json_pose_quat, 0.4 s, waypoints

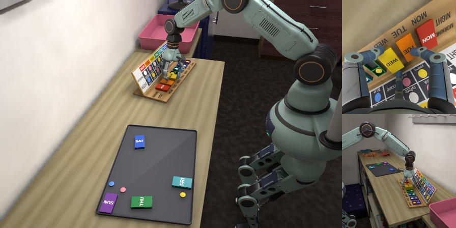R 562 -201 50, 6 19 -98, 94 31 11, 67, tips 0 -44 146, 31 18 145, -39 23 147. Base. Camera 305 907 741, 17 -75 -64, -98 -22 0
{"arm": {"position": [0.562, -0.201, 0.050], "rotation": [0.032, -0.578, -0.810, -0.093], "gripper": 0.067, "thumb": [0.000, -0.044, 0.146], "index": [0.031, 0.018, 0.145], "middle": [-0.039, 0.023, 0.147]}, "base": [0.000, 0.000, 0.000]}

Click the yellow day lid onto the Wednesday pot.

{"arm": {"position": [0.562, -0.201, 0.042], "rotation": [0.032, -0.579, -0.810, -0.093], "gripper": 0.052, "thumb": [0.000, -0.042, 0.146], "index": [0.030, 0.018, 0.145], "middle": [-0.037, 0.021, 0.147]}}
